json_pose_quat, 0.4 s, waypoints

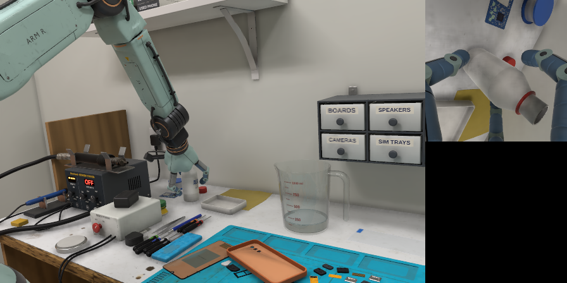R 625 151 840, 51 31 -80, 86 -8 51, 71, tips 0 -44 146, 37 21 147, -37 21 147. Camera -174 -573 1147, 78 60 -18, 60 -80 -9
{"arm": {"position": [0.625, 0.151, 0.840], "rotation": [0.075, 0.669, 0.674, 0.303], "gripper": 0.071, "thumb": [0.000, -0.044, 0.146], "index": [0.037, 0.021, 0.147], "middle": [-0.037, 0.021, 0.147]}}

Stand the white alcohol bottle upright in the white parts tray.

{"arm": {"position": [0.627, 0.151, 0.838], "rotation": [0.076, 0.670, 0.673, 0.304], "gripper": 0.068, "thumb": [0.000, -0.041, 0.147], "index": [0.035, 0.020, 0.147], "middle": [-0.035, 0.020, 0.147]}}
